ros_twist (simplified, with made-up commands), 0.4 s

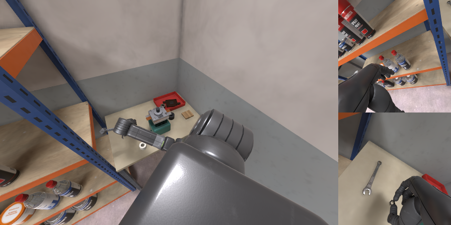R 464 -279 88, 0 -1 -100, 73 -69 1, 2, tips 18 34 106, 19 57 108, 6 45 64, -10 42 58, -22 41 52. L 330 199 142, 0 0 -100, -100 8 0, 96, tips 15 12 123, 21 -106 124, 4 -106 125, -13 -107 122, -28 -104 102. Base. Head -58 47. Camera 33 -67 717, 36 -58 -74, -85 -53 0

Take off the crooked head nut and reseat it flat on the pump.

right_twist: {linear: {x: -0.085, y: -0.087, z: 0.091}, angular: {x: -0.18, y: 0.06, z: 0.69}}
right_gripper: {position: 0.000}
right_thumb: {thumb_x: 0.000, thumb_y: 0.000, thumb_z: 0.000}
right_index: {index_x: 0.000, index_y: 0.000, index_z: 0.000}
right_middle: {middle_x: 0.000, middle_y: 0.000, middle_z: 0.000}
right_ring: {ring_x: 0.000, ring_y: 0.000, ring_z: 0.000}
right_little: {little_x: 0.000, little_y: 0.000, little_z: 0.000}
left_twist: {linear: {x: -0.001, y: -0.001, z: 0.001}, angular: {x: 0.00, y: 0.00, z: 0.00}}
left_gripper: {position: 0.096}
left_thumb: {thumb_x: 0.000, thumb_y: 0.000, thumb_z: 0.000}
left_index: {index_x: 0.000, index_y: 0.000, index_z: 0.000}
left_middle: {middle_x: 0.000, middle_y: 0.000, middle_z: 0.000}
left_ring: {ring_x: 0.000, ring_y: 0.000, ring_z: 0.000}
left_little: {little_x: 0.000, little_y: 0.000, little_z: 0.000}
cmd_vel: {linear: {x: 0.000, y: 0.000}, angular: {z: 0.000}}
head: {pan: 0.00, tilt: 0.00}
